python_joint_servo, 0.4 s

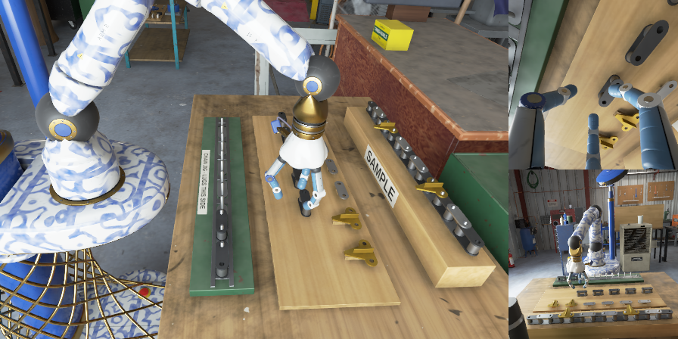R joints -10 30 -28 97 16 58 -25, 522 -92 63, -1 0 -100, 100 2 -1, 55, tips 0 -36 146, 30 17 147, -31 18 146. Torso joints 503. Base. Camera 382 -628 533, 7 79 -60, 100 -5 5
arm.servo_j([-0.169, 0.515, -0.486, 1.696, 0.273, 1.010, -0.432])
arm.gripper.move(0.055)
arm.move_thumb(0.000, -0.036, 0.146)
arm.move_index(0.030, 0.017, 0.147)
arm.move_middle(-0.031, 0.018, 0.146)
torso.move(0.503)
base.move(0.000, 0.000, 0.000)

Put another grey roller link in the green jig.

arm.servo_j([-0.167, 0.601, -0.458, 1.582, 0.300, 1.030, -0.397])
arm.move_thumb(0.000, -0.036, 0.147)
arm.move_middle(-0.031, 0.018, 0.147)
